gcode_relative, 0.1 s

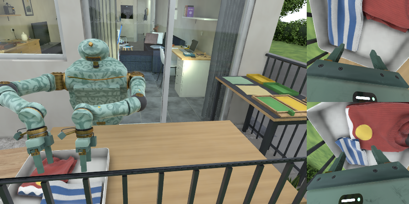R 681 -145 896, 34 16 -93, -94 1 -34, 79. L 669 6 880, 29 0 -96, -96 1 -29, 78. Base. Camera 1296 179 1461, -89 14 -43, 13 99 4

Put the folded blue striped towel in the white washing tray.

T1 G91 G1 X-8.8 Y-3.0 Z13.3 A-0.1 B-0.3 C0.0 S87.5
T2 G91 G1 X-8.9 Y4.6 Z14.5 A0.0 B-0.4 C0.0 S88.3
